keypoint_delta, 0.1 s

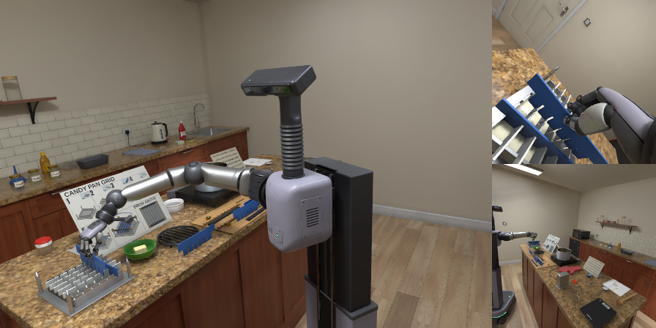R -563 547 1020, -14 98 -12, -59 -18 -78, 0, tips 13 34 103, 20 44 104, 5 43 105, -8 36 47. Base. Camera 657, -2 26 97, 100 8 0

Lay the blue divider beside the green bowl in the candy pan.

R502506499497500502497500502t504527485i497488493m498484489r500499501 B500500500
